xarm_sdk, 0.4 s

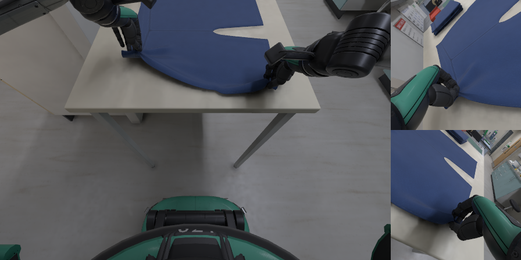R 486 -211 20, 4 0 -100, 100 0 4, 1, tips 17 42 122, 24 58 125, 4 58 125, -13 54 122, -28 55 110. L 586 167 47, 0 1 -100, -100 0 0, 0, tips 16 -55 118, 17 -60 125, 5 -54 123, -12 -54 121, -28 -56 109. Base. Head 0 50. Camera 174 0 357, 44 0 -90, 0 -100 0
right.set_servo_cartesian([485.6, -211.3, 20.0, 177.6, 0.0, 90.0])
right.set_gripper_position(12)
right.move_thumb(17.4, 41.6, 122.3)
right.move_index(24.0, 57.8, 124.7)
right.move_middle(3.9, 58.2, 125.0)
right.move_ring(-13.0, 54.4, 122.0)
right.move_little(-27.8, 55.2, 109.5)
left.set_servo_cartesian([586.4, 167.5, 47.3, 179.8, 0.4, -90.1])
left.set_gripper_position(0)
left.move_thumb(16.2, -54.7, 118.1)
left.move_index(16.7, -60.3, 125.0)
left.move_middle(4.5, -53.5, 122.7)
left.move_ring(-12.1, -54.0, 121.4)
left.move_little(-27.8, -55.9, 109.3)
base.move(0.0, 0.0, 0.0)
head.move(0.0, 50.0)

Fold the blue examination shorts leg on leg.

right.set_servo_cartesian([489.6, -211.2, 42.2, 178.6, -0.1, 90.0])
right.set_gripper_position(0)
right.move_thumb(21.4, 76.5, 102.3)
right.move_index(19.5, 36.5, 114.7)
right.move_middle(4.5, 46.7, 119.6)
right.move_ring(-12.7, 52.8, 121.4)
right.move_little(-27.7, 54.6, 109.5)
left.set_servo_cartesian([586.4, 167.5, 47.8, 179.7, 0.5, -90.0])
left.move_thumb(20.6, -76.9, 103.4)
left.move_index(19.6, -37.7, 115.2)
left.move_middle(5.0, -47.3, 119.6)
left.move_ring(-12.1, -54.5, 121.4)
left.move_little(-27.7, -56.1, 109.3)
head.move(0.1, 49.8)
